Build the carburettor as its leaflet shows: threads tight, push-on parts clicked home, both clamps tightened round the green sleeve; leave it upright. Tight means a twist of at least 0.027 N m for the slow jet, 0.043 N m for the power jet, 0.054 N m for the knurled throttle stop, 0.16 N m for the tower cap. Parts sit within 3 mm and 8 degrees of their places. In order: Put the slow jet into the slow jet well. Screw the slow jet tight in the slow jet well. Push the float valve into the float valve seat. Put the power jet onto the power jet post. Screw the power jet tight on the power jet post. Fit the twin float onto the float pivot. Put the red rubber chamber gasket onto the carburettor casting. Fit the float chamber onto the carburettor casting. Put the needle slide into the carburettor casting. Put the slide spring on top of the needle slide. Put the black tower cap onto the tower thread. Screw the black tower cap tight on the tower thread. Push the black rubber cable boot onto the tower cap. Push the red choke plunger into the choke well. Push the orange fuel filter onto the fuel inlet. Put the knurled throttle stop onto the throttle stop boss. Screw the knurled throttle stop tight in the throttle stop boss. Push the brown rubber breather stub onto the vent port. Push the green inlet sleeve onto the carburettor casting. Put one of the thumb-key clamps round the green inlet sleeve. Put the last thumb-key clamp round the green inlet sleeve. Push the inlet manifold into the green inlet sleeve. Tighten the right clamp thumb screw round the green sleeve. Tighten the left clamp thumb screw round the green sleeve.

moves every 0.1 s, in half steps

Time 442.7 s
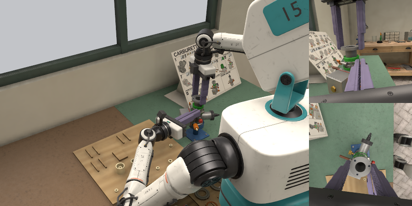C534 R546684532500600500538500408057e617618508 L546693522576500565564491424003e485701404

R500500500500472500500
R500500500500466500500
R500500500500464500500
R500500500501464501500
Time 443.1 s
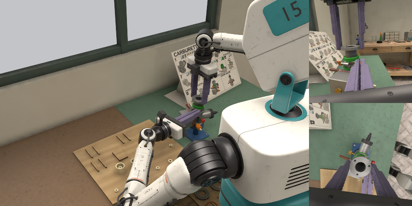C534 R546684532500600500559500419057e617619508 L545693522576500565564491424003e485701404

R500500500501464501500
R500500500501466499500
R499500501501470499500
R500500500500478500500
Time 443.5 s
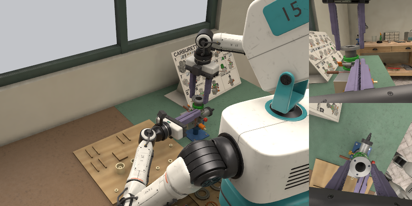C534 R546684532500600500575500434057e617620508 L546693522576500565564490424003e485701404

R500500500501488501500
hold
hold
R501500501500500500500
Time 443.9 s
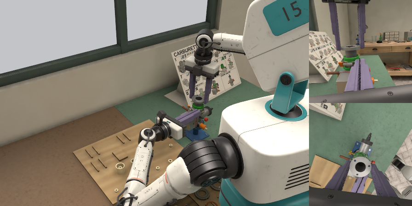C534 R546684531500600500580500440057e618620508 L545693522576500564564491424003e485701404

hold
R500500500 L500500500506498506500
L500500500518498516500
L501500499526500522500
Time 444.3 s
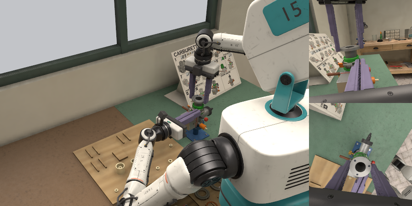C534 R546684532500600500580500440057e617620508 L546693522576501565565499424003e486702404

L501500499528500523500
L501498499528500523500
L501498499528500523500
L501498499529498522500
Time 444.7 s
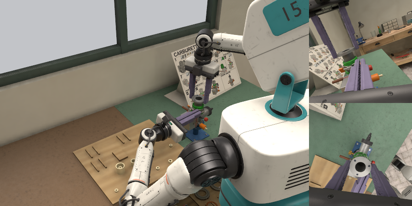C534 R546684532500600500580500440057e617620508 L546693521577501564562526426003e487703404

L501498499529498522500
L501498499526500522500
L500498500526500522500
L500498500529500522500
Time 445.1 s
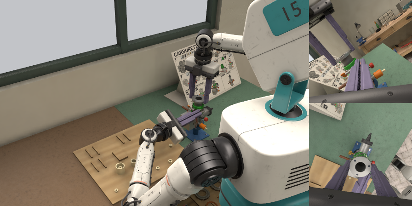C534 R546684532500600500580500440057e617620508 L546693521576501564555551434003e489704403

L500498500529498522500
L500498500528498523500
L501500501528498523500
L501500501529498522500
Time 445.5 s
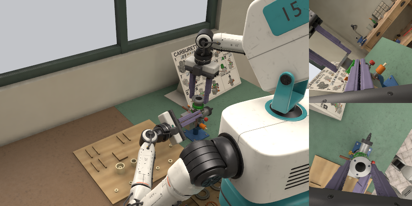C534 R546684532500600500580500440057e617620508 L547693520576500565544573447003e491706403

R500500500 L500500500529498522500
L500500500528500523500
L500500500528500523500
L500500500522498517500
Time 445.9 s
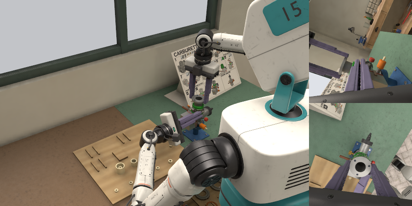C534 R546684532500600500580500440057e617620508 L547694520577500564531587462003e493707403

hold
L500498503
hold
hold
L500500500500500500500
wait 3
L500500500500500500510
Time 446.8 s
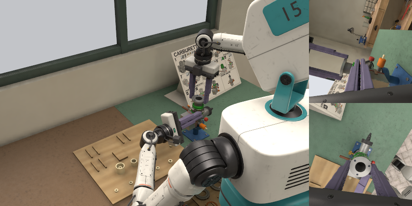C534 R546684532500600500580500440057e617620508 L547694520576500564526591468003e494707402

L500500500500500500509
hold
hold
L500500497497500497500
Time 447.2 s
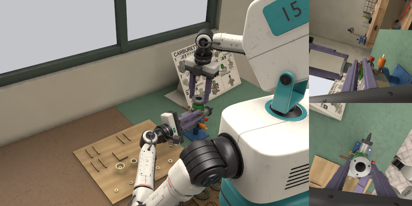C534 R546684532500600500580500440057e617620508 L547694520576500565527591468013e493707403

L496496490493500493500
L496492484489500491500
L505486482486500488500
L510486485479500481500
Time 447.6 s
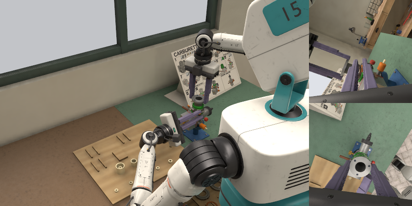C534 R546684532500600500580500440057e617620508 L547692517576500565533586462012e492706400

L507494493460500467500
L503498500443500452500
L500500500435500444500
L500500500435500444500
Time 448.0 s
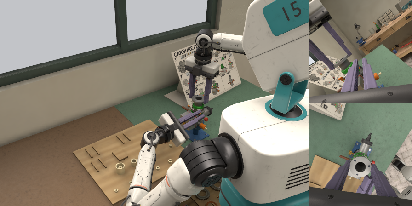C534 R546684532500600500580500440057e617620508 L548691516576500565559543431012e488704399

L499500501439500448500
L503500503448500458500
L508498506468500472500
L511500509483500486500
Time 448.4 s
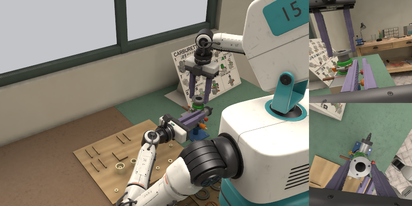C534 R546684532500600500580500440057e617620508 L549691517576500565565502424012e485702400

L508510506
L501514501
L500516500500500500500
L497514503
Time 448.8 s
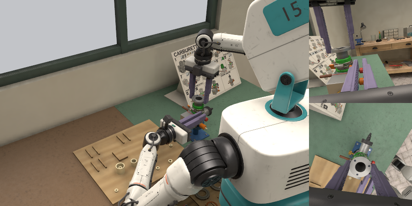C534 R546684532500600500580500440057e617620508 L550693518576500565565500424012e486703400

L497512503
L497508503
L496504504
L494500503
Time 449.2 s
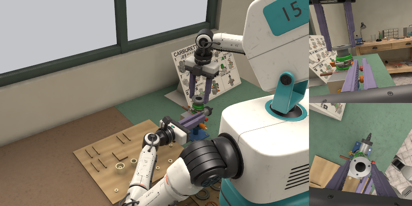C534 R546684532500600500580500440057e617620508 L549695518576500564564500424011e487703401

L490496496
L485492495
L482490504
L480488514
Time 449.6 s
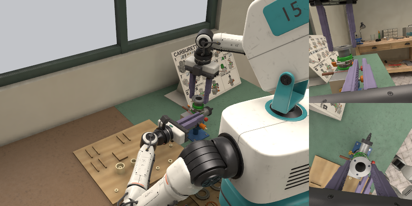C534 R546684532500600500580500440057e617620508 L547694518577500564564499423011e486702400

L477488522
L483492522
L501498516
L508500509
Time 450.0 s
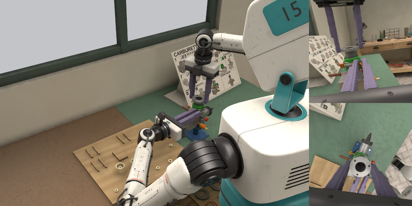C534 R546684532500600500580500440057e617620508 L545693522576500565565500424012e485702404

L507500504
hold
hold
L500500500500500500488
hold
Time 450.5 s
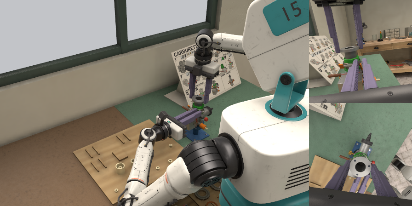C534 R546684532500600500580500440057e617620508 L546693522576500565565500424012e486702404

hold
hold
hold
hold
L501500499513500510500
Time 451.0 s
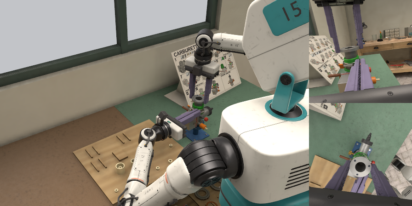C534 R546684532500600500580500440057e617620508 L546693522576500565565501424003e486702404

L503500497525500520500
L503500497529500525500
L503500497531500526500
L503502497529500525500
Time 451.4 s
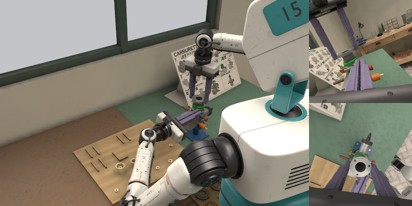C534 R546684532500600500580500440057e617620508 L546693522576500565562527426003e488703404

L503502497529500525500
L503502497529498525500
L503502497529498525500
L503502497529500525500
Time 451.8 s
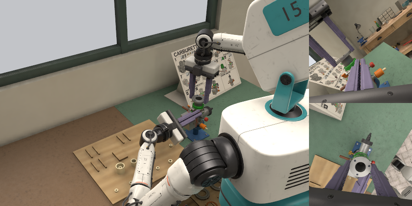C534 R546684531500600500581500441057e617620508 L547693521576500565554556437003e490705403

L503502497526500525500
L501502499518500516500
hold
hold
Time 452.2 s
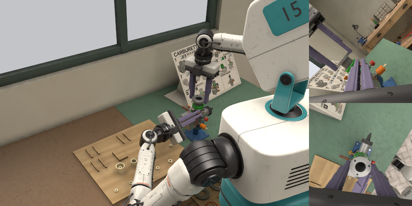C534 R546684531500600500581500441057e618620508 L547693521576500565548567443004e491706403

L500500500489500491500
L499498501478500483510
L500500500485500487508
L500500500496500496500
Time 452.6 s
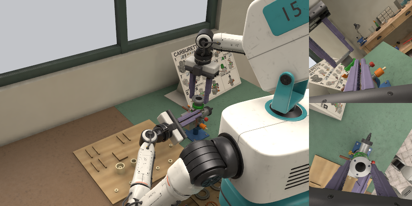C534 R546684532500600500580500441057e617620508 L546693521576500565554556437005e490705403

hold
L497498500
L490498493
R500500500500500500519 L483498486
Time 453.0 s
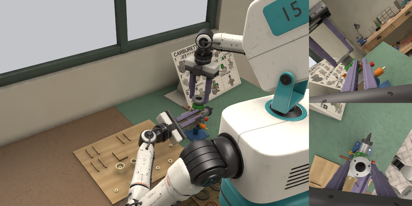C534 R546684532500600500580500440057e617620508 L545693520576500565554556437012e490705402

L476494481
L474486478
L464472468
L456456457500500500540
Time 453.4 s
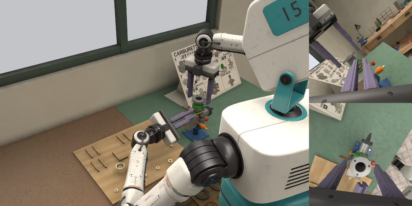C534 R546684532500600500580500440076e617620508 L538688513576500565554556437012e486703397

L457440452500500500540
L466428453500500500540
L474426456500500500540
R500498500 L478428460501502499540
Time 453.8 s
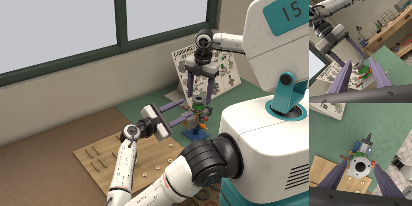C534 R546684532500600500580500440076e617620508 L531673503576501565554556437058e477695388

R500484500 L482442467501502499522
R501468501 L488462479
R506460503 L495480489
R510458504
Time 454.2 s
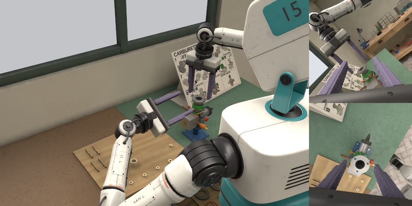C534 R547677532500600500580500440076e617617507 L529666499576500565554556437070e473691385

R524454510
R536452518
R545448521
R545446521
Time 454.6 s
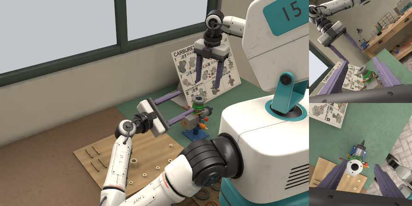C534 R555666536500600500580500440076e623613507 L529666499576500565554556437070e473691385

R536456518
R525470512500500500500
R513486504
hold
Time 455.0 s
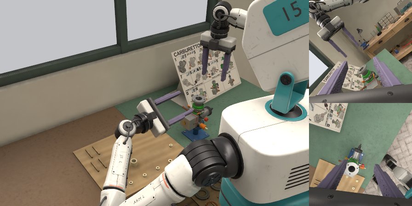C534 R560660538500600500580500440076e626610507 L529666499576500565554556437070e473691385

hold
hold
hold
hold
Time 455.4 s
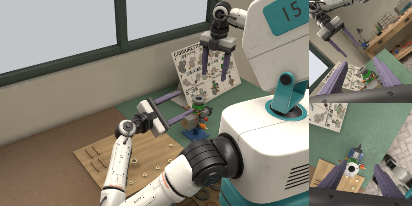C534 R560661538500600500580500440076e626610507 L529666499576500565554556437070e473691385

hold
hold
